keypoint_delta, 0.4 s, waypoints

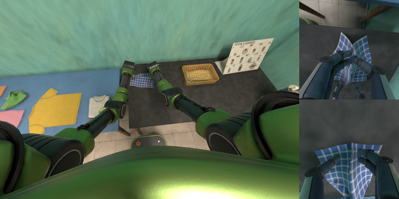R 19 828 644, 0 100 -1, 10 -1 -99, 41, tips 0 -30 145, 12 29 147, -12 29 147. L -158 777 612, 0 100 3, -10 -3 99, 0, tips 0 11 143, 12 -2 144, -12 0 145. Base. Camera 867, 0 90 43, 100 0 0

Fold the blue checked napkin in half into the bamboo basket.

R499513501502500491500500509t500504500i500496500m500496500 L500500500t500492497i500503499m500509496 B500500500
